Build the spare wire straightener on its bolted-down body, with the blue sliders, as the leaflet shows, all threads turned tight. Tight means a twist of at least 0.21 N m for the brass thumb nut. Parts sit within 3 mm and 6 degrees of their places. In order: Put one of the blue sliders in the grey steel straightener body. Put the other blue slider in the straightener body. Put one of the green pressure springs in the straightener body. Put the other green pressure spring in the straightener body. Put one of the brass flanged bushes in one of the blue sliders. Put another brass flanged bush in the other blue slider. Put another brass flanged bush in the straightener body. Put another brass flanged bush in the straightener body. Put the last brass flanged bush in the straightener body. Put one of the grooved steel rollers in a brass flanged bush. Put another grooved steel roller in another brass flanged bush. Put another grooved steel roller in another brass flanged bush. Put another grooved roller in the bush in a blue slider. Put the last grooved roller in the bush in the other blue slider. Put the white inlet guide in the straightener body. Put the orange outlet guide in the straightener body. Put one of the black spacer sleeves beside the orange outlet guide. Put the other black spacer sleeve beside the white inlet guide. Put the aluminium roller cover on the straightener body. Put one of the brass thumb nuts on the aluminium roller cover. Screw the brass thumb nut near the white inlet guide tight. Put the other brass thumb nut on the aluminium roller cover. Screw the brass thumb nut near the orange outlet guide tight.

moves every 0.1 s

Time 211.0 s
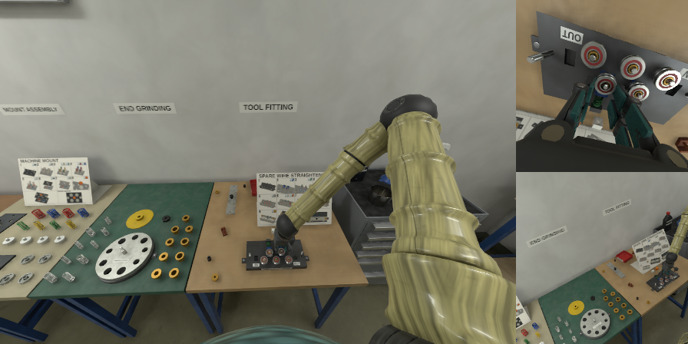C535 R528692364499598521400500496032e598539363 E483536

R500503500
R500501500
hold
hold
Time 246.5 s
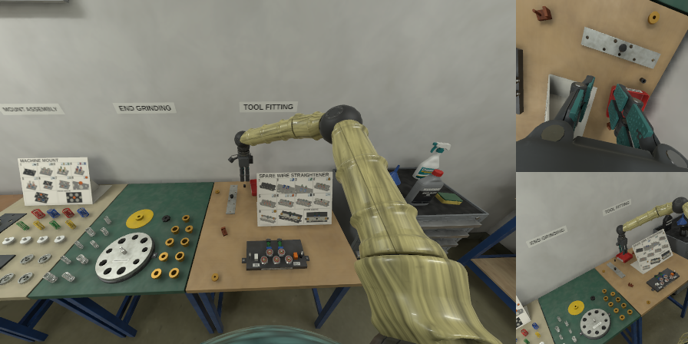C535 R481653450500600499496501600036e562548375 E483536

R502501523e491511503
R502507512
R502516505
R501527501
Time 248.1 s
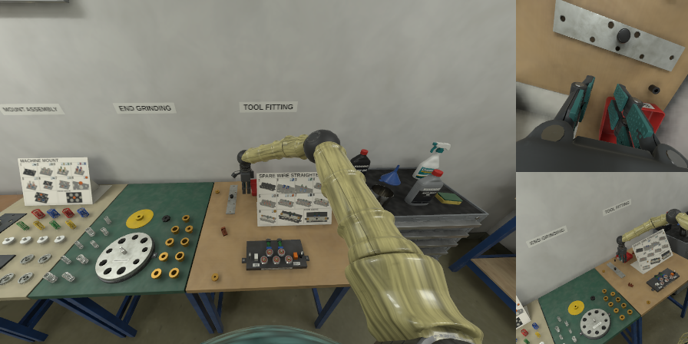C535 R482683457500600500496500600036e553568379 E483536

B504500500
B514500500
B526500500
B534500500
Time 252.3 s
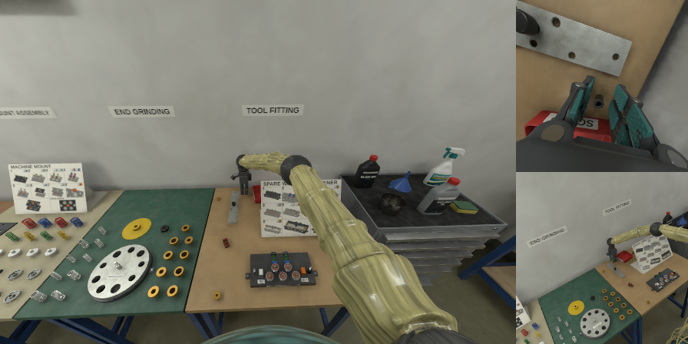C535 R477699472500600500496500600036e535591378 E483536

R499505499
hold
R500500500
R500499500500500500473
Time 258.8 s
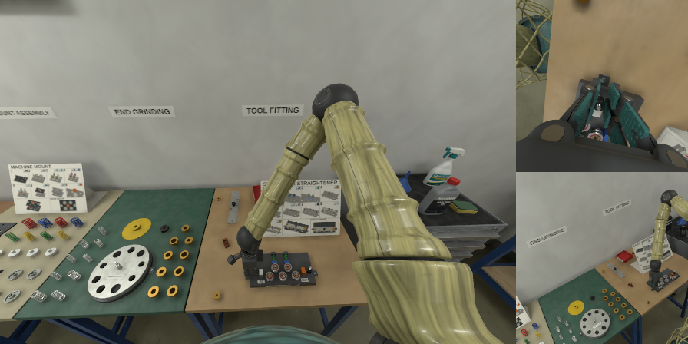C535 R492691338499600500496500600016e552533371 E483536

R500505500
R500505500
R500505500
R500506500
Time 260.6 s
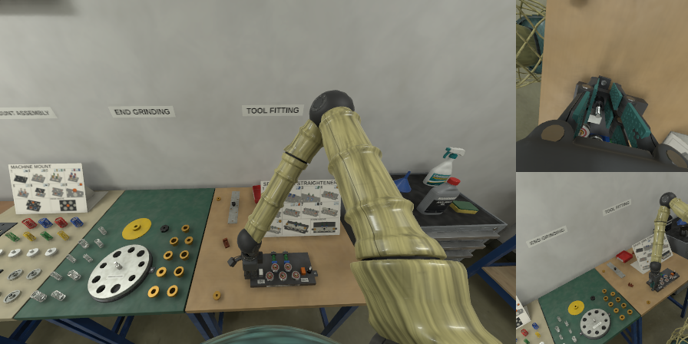C535 R492695338499600500496500600022e551538372 E483536

R500497500
R500492500
R500483500
R499472500
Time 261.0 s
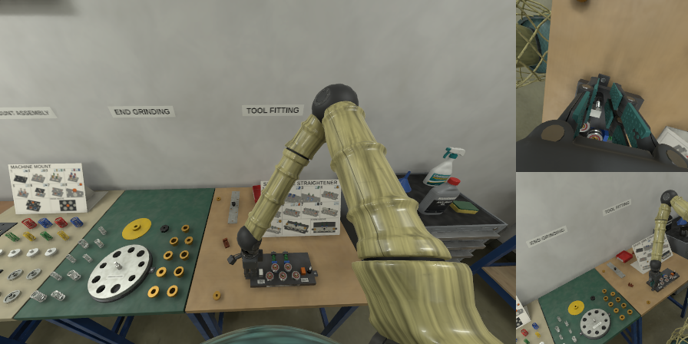C535 R492689338499600500496500600022e552534371 E483536

R498467504500500499500
R496468511500500498500e501466484
R493477523500500497500e499476488
R489489536500500495500e494490495
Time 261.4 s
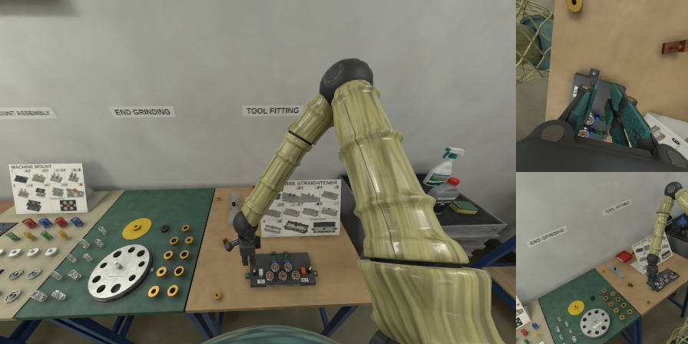C535 R491678344502600501496499600022e553520365 E483536

R486499547500500494520e492503502
R484504555500500493500e490512506
R484506559500500493500e489518509
R484506559500500493500e488521510
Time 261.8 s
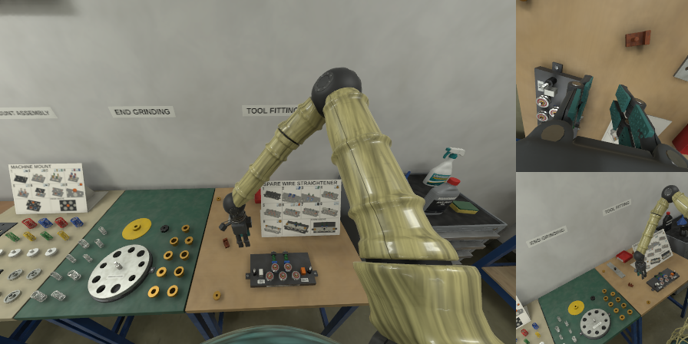C535 R484679367512599500496500600042e549524367 E483536

R483506559501500493500e483522509
R482506559501500493500e480524509
R483505560502500492500e478527509
R483505560502500492500
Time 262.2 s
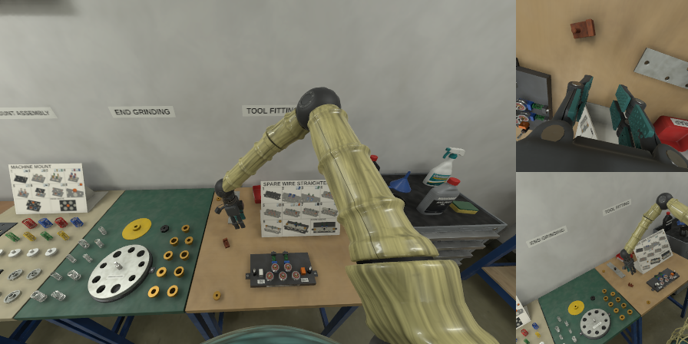C535 R476682396525597500496501600042e541536371 E483536

R483506560501500493500
R483506561502500493500e470532506
R484506559502500493500e470535505
R485506555502500493500e468536503
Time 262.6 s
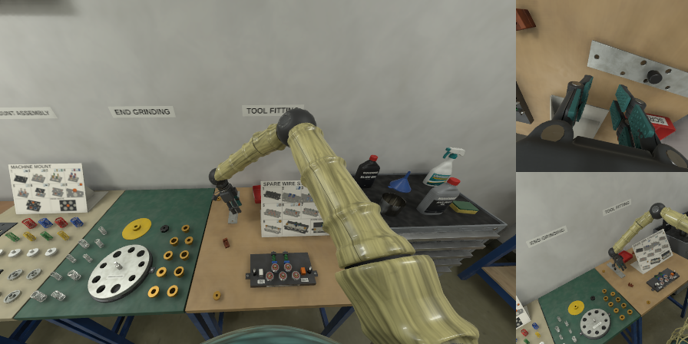C535 R469684422535594500497502600042e529550374 E483536

R486505549502500494500e469535501
R488504542502499495500e471531499
R491504533502499496500e475528499
R494504524502500497500e483522498
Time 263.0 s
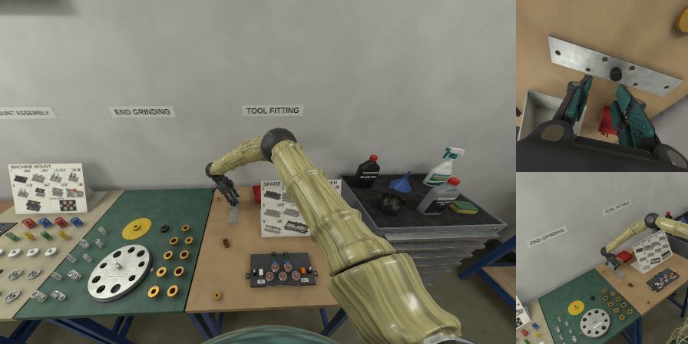C535 R464686439541591500497502600042e517564374 E483536

R497505516502500498500
R498506508
R499505503
R500504501501499499500
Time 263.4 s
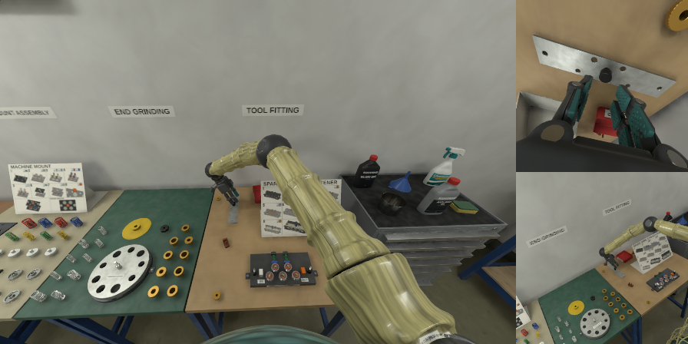C535 R463688442542591501497501600042e513570373 E483536

R500503500
hold
hold
R500500499
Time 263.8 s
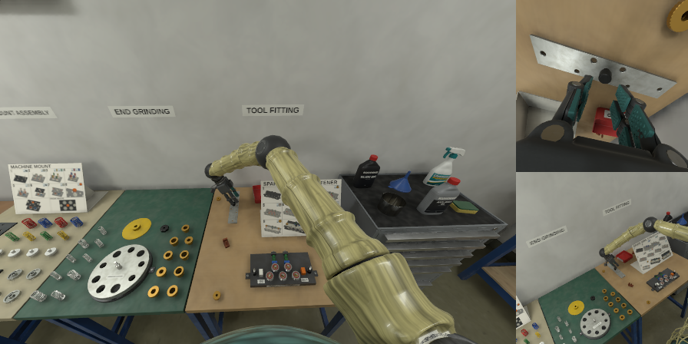C535 R463689442543590502496500600042e513570373 E483536

hold
R500500500
hold
hold
R499505499
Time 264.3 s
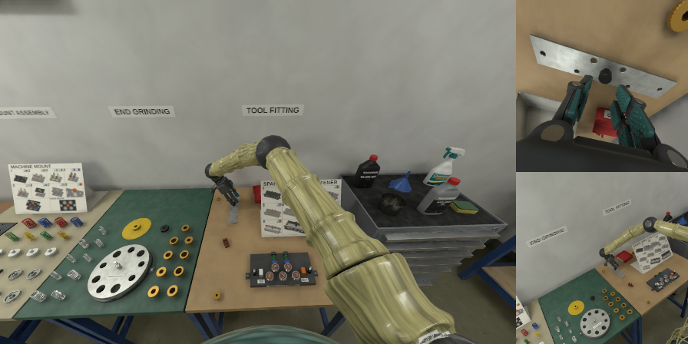C535 R463689442543590502496500600042e513570373 E483536

R499510499
R499514500500501500500
R500514500
R500511500
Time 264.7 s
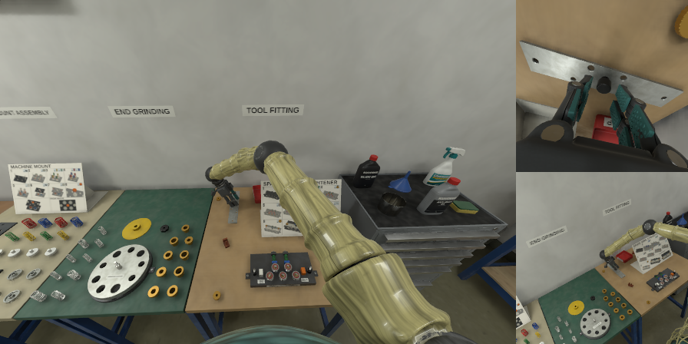C535 R463695442543590501497500600042e511575373 E483536

R500507500
hold
hold
R501500500500500500471
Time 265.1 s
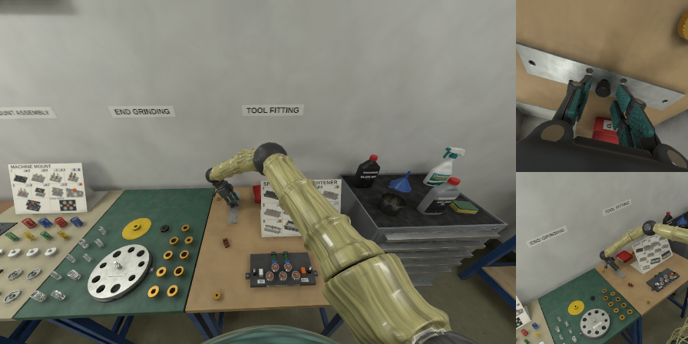C535 R463696442543590501497500600042e511576373 E483536

hold
hold
hold
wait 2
R499494500
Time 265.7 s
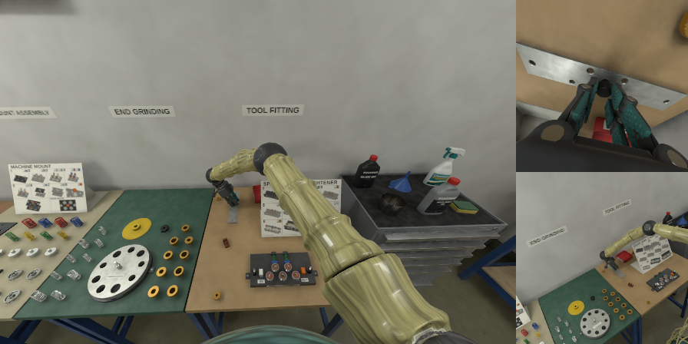C535 R463696442543590501497500600023e511577373 E483536

R499487499
R500476498e509481501
R501467495500501500500
R502465486500505501500
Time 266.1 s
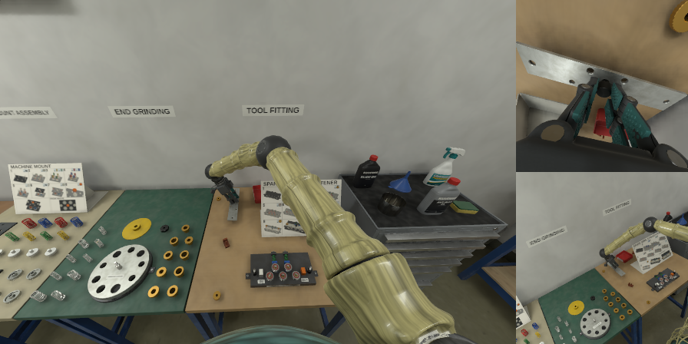C535 R463687441543590501497500600023e514569373 E483536

R502469473500509500500
R504473459500514500500e516463499
R505475449499517500500e519463498
R507475444498519500500e519462496
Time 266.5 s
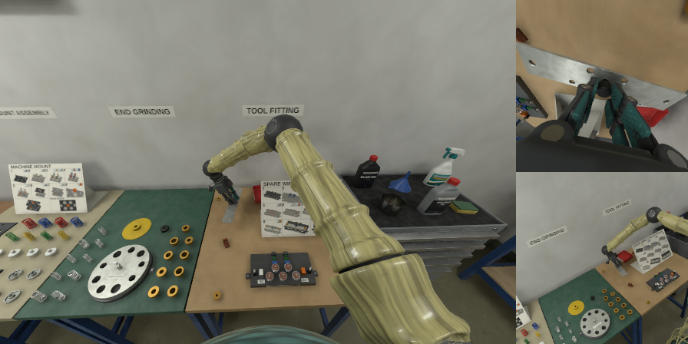C535 R465676425541591494516499599023e521552372 E483536

R507475443499519500500e518462494
R506474442499519500500e519462492
R507475441498520499500e519465491
R507475442498520500500e520467491
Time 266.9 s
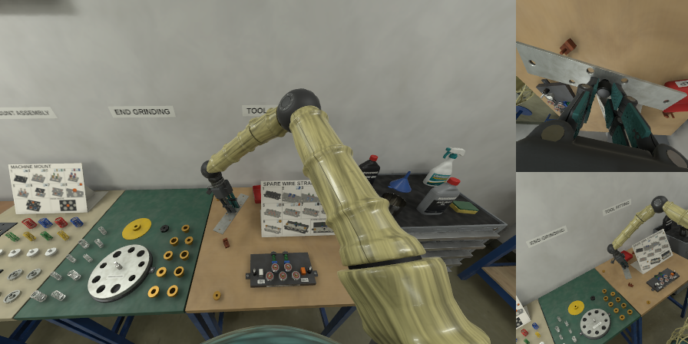C535 R468665400538591482544499590023e529534369 E483536

R509477443499520500500e521468490
R516482443499521500500e525470490
R523488444499522500500e529474491
R532497449499523500500e535480493
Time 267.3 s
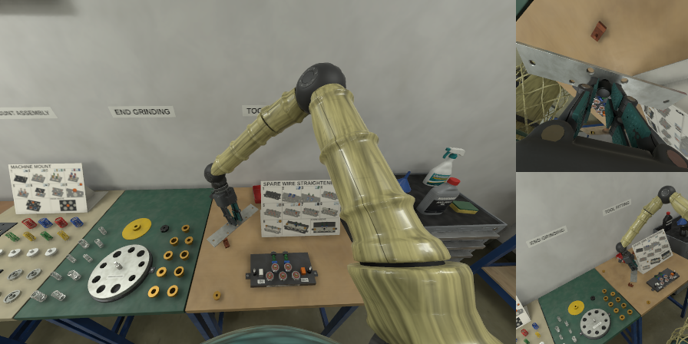C535 R475658375530591472570499572023e540520364 E483536

R540505455498523500500
R546513462498521500500
R548518467499520500500
R550521469499520499500e539499498
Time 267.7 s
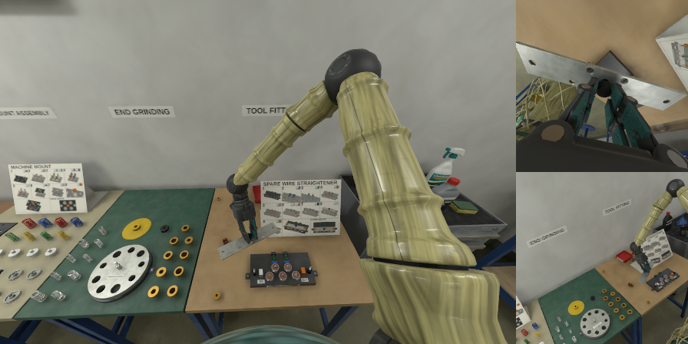C535 R494663357519591462589501546023e556515362 E483536

R550521470500519499500e539500497
R547520472500518500500
R543518475500516500500
R536515479499514499500
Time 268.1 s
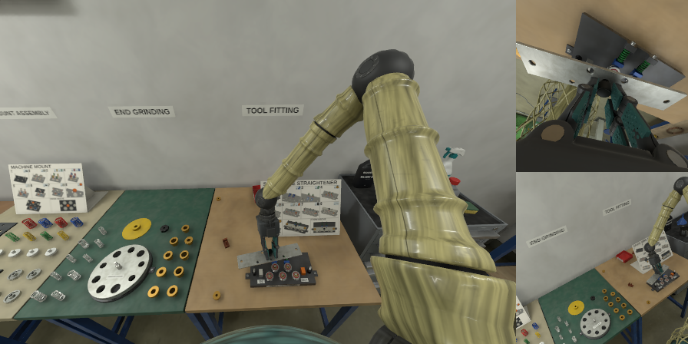C535 R515672345507591459598501519023e571516360 E483536

R529511482500511499500
R521509487500508500500
R514508492500505500500e512505500
R508507495500503499500
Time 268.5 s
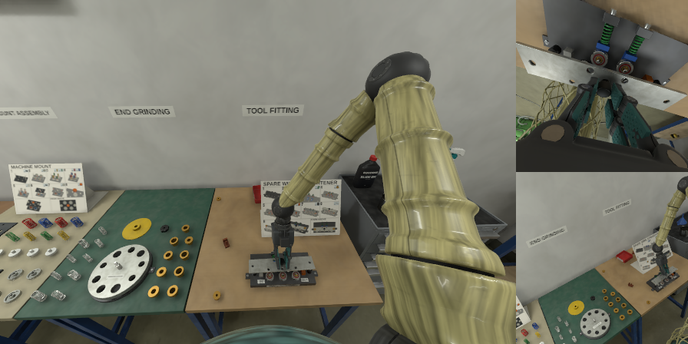C535 R525677339502591458600501506023e579517360 E483536

R504505498
R500504499
R499503500500500500500
hold
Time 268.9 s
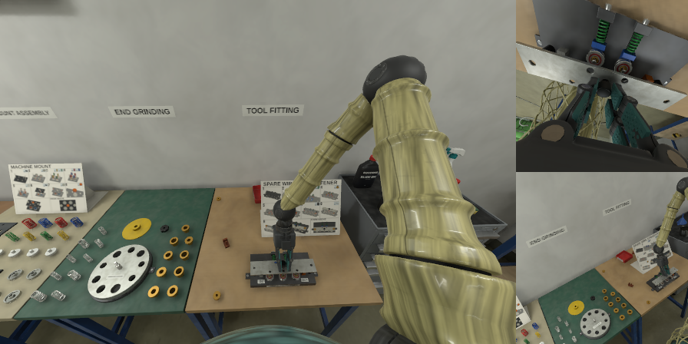C535 R527679339502591458600500505023e578519361 E483536

R500500500
hold
R499500499
hold
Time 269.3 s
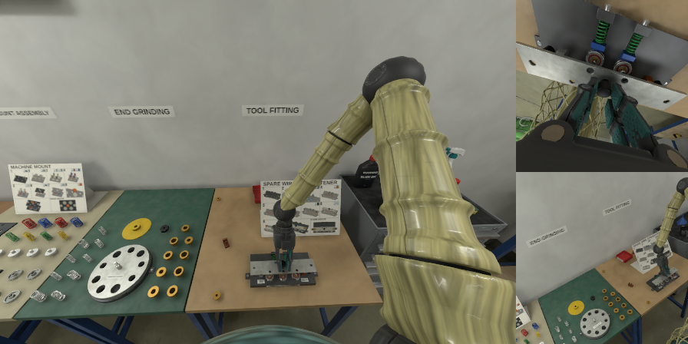C535 R526680339502591458600500504023e578519361 E483536

hold
hold
hold
R500499498499501500500
R499501498
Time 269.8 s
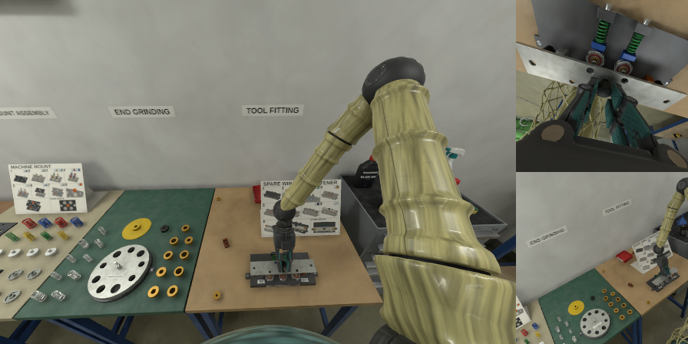C535 R526680338501590457600500504023e578519361 E483536

R499503499
R500504500
R500504500
R500504500
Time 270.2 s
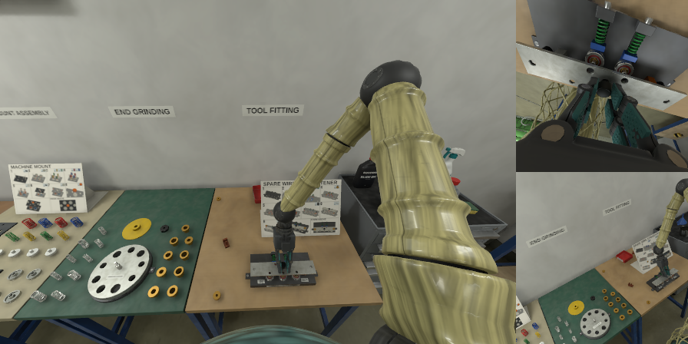C535 R526682338501590457600500504023e577521362 E483536

R500504500
R499504500
R499504500
R499505500
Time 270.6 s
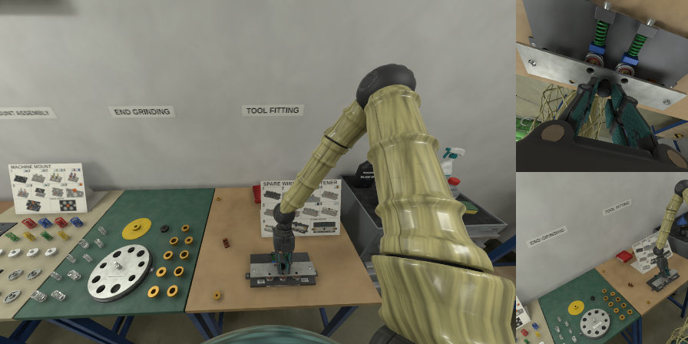C535 R526684338501590457600500504023e576523363 E483536

R500505500
R500504500
R500504500
hold
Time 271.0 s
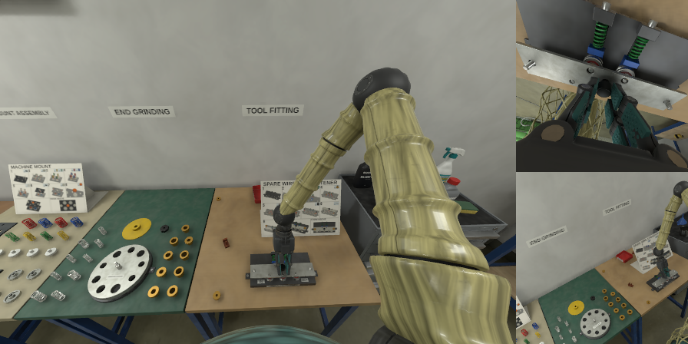C535 R526686338501590457600500504023e575524364 E483536

R499501499
hold
hold
R500499500
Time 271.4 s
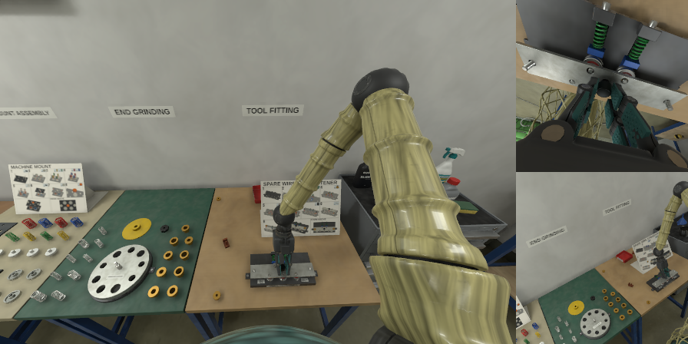C535 R526687338501590457600500504023e575524364 E483536

hold
hold
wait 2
R499500500500500500510
R499500500500500500505
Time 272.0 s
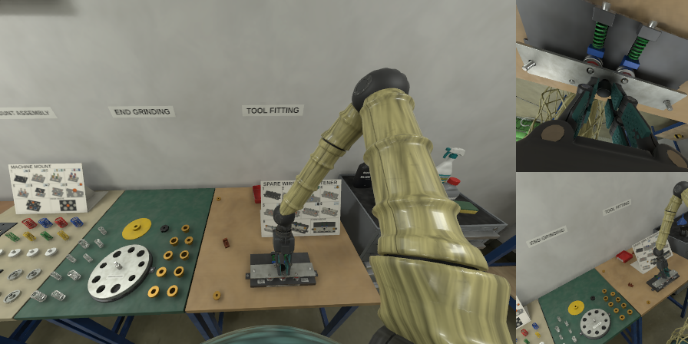C535 R526687338501590457600500504024e575525364 E483536

hold
hold
hold
hold
R500497499
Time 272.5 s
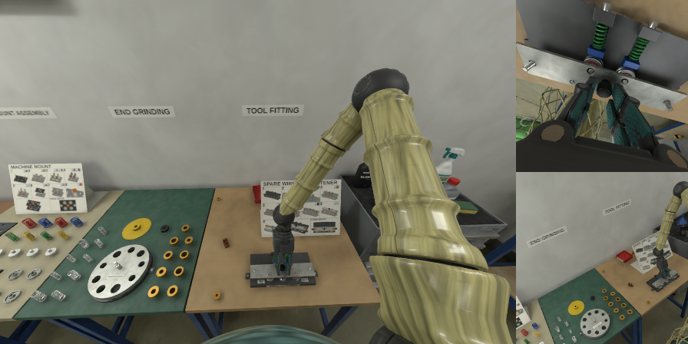C535 R526687338501590457600500504028e575525365 E483536

R500492499
R498486501
R495479505501499499500
R489480512502497500500
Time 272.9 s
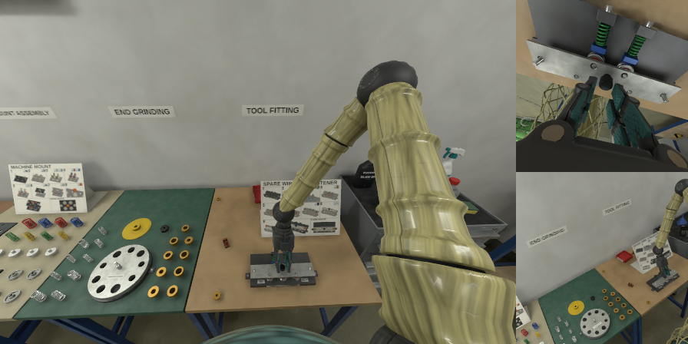C535 R525681339502591458600500504028e575519362 E483536

R480487522503495500500e492493498
R472492532504493500518
R465493541505491500500
R461493545505490501500e473502505
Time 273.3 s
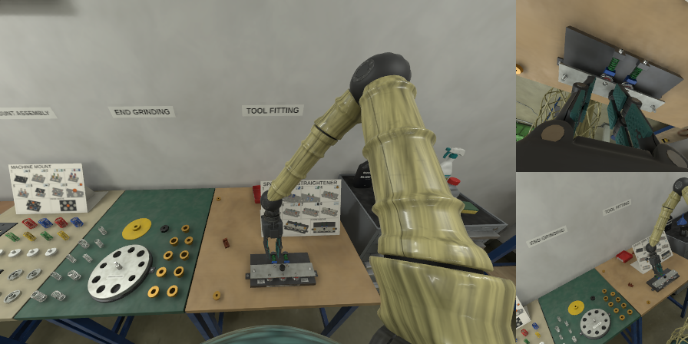C535 R514676353506593463599500515042e568517362 E483536

R459492546506489502500e476505505
R459492547507490502500e475505505
R460492546506490502500e474506505
R464493541505491502500e478507505
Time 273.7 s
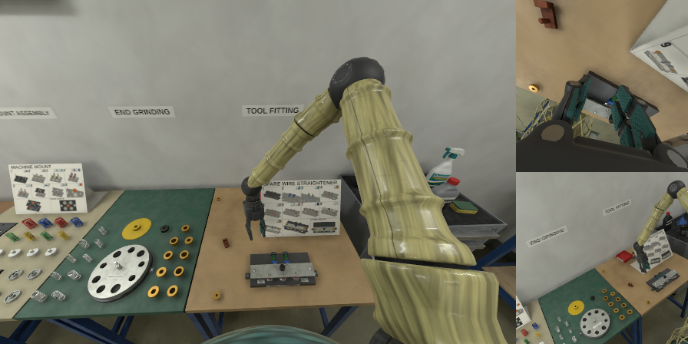C535 R496673373509596472595500530046e557520364 E483536

R470495535505492502500e482506504
R477496527504494501500e486505503
R483497519503496501500
R488498514503497501500
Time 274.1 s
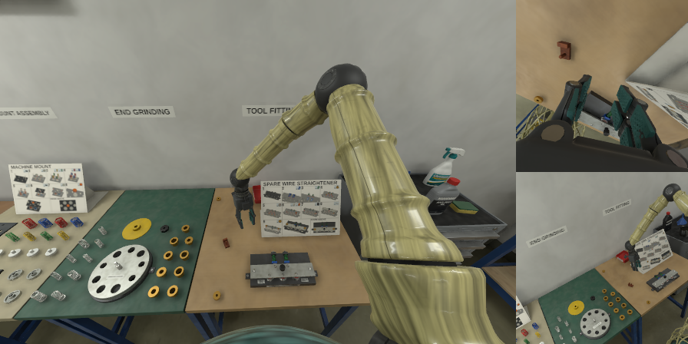C535 R485671386510597478592500539046e550523366 E483536

R493499509502498501500
R496499504501499501500
hold
hold
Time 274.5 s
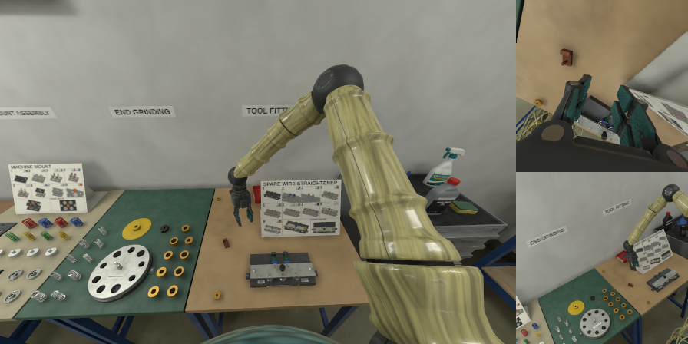C535 R483671389509598480591500541046e549523366 E483536

hold
hold
B504500500
B515500500
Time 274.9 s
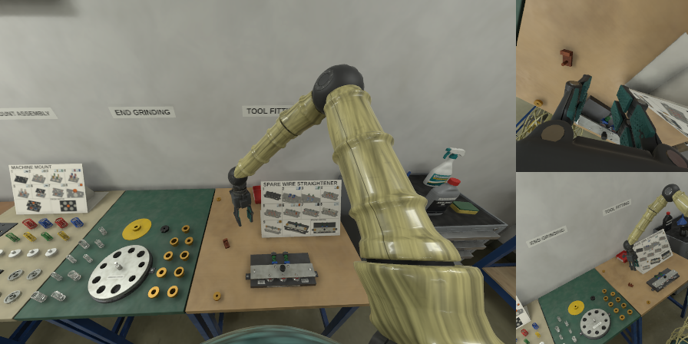C535 R483670389509598480591500541046e549523366 E483536

B527500500
B535500499
B535500499
B526500500
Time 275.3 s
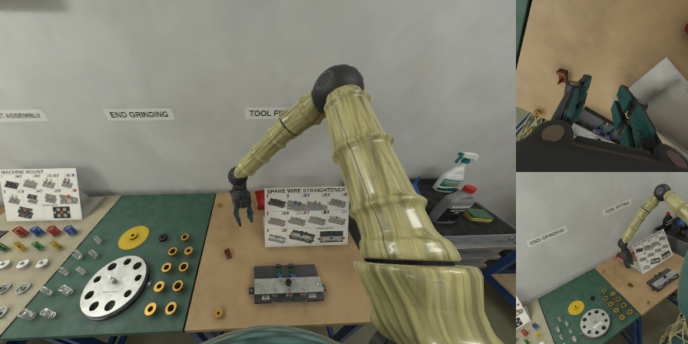C536 R484671388509597480591500541046e550523363 E483536

hold
hold
hold
hold
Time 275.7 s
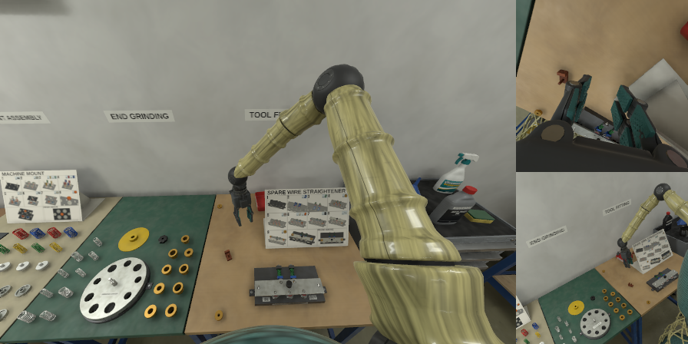C535 R483670389509598480591500541046e549523368 E483536

hold
hold
hold
hold
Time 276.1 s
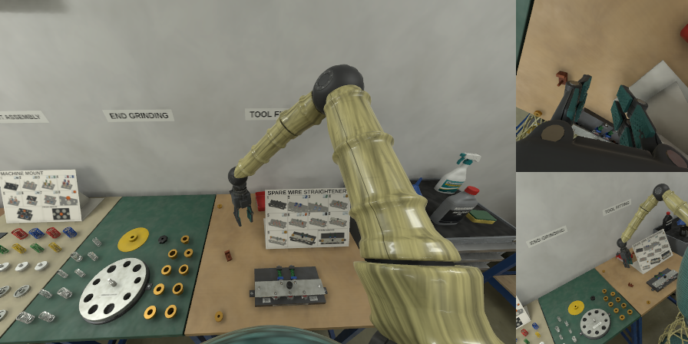C535 R483671388509598480591500541046e549523366 E483536

hold
hold
R497502504500499500500
R493502507501498500500
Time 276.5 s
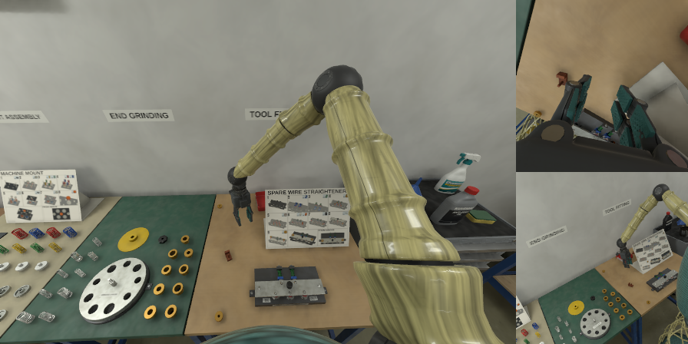C535 R482671389509598480591500542046e549523366 E483536

R487503514502497501500
R481507522503496501500
R475511530503494502500e483520508
R469514536504492502500e481527510
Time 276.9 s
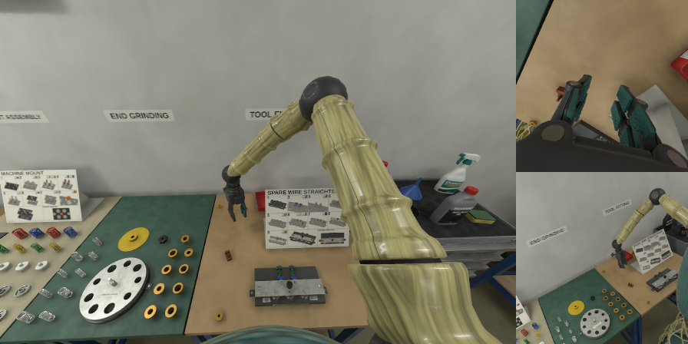C535 R475674398508598484588500548046e543529369 E483536

R465514541505491503500
R463514542505490503500
R462515543505490504500
R463516543506490504500e476536507
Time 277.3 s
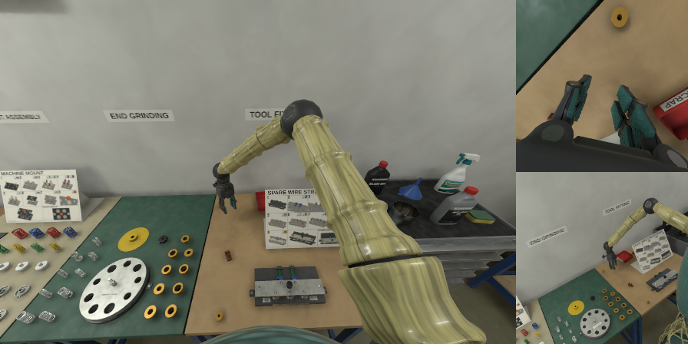C535 R457681419506599492579501562046e532544373 E483536

R465515541506491504500e477535505
R468513537505492503500e478534503
R473510531504493503500
R478509525504494503500
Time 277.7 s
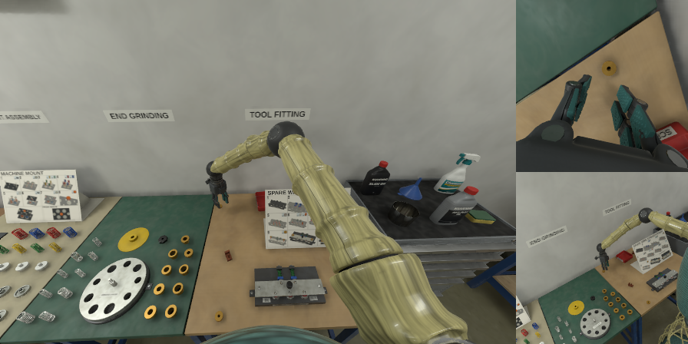C535 R444687434502600497571500570046e522560374 E483536

R484507519503496503500
R490506513502498502500
R494506507502499501500
R497506503
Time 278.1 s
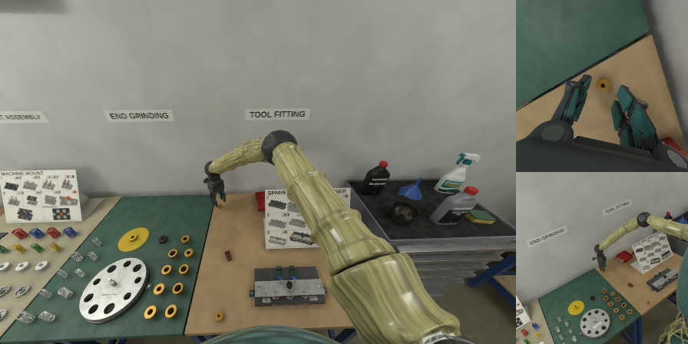C535 R440690439500600500569500573046e518566374 E483536

R499505500
R500503500
R501502500
hold
